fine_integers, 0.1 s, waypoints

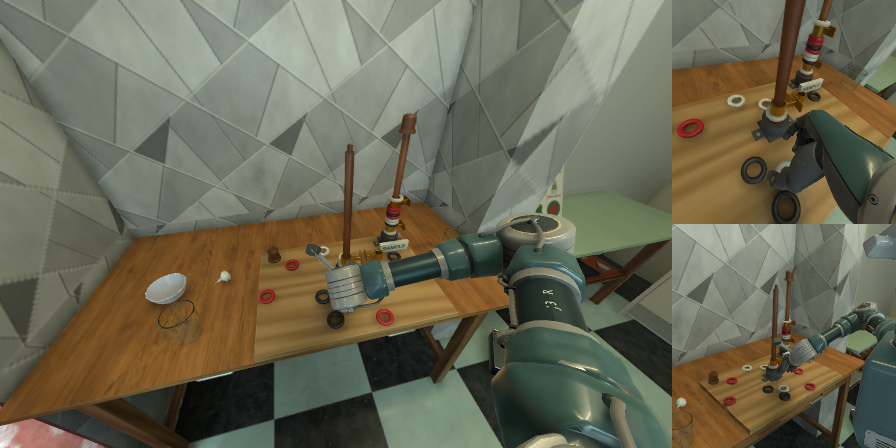R 512 -222 97, 40 20 -90, 44 -90 0, 35, tips 15 12 124, 15 81 125, 7 44 74, -10 40 66, -21 39 60. Base. Head -25 35. Camera 133 -41 609, 74 -34 -58, -42 -91 0
51214,-22163,9698,-28838,-6757,-6709,3543,1530,1176,12411,1515,8077,12530,656,4361,7427,-960,4001,6606,-2149,3918,5981,0,0,0,-4310,6190

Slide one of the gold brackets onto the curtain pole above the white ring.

51946,-27434,14220,-28592,-7444,-6734,3451,1535,1251,12411,1516,7997,12531,556,4361,7428,-966,4060,6561,-2141,3918,5884,16,-35,6,-4222,6225
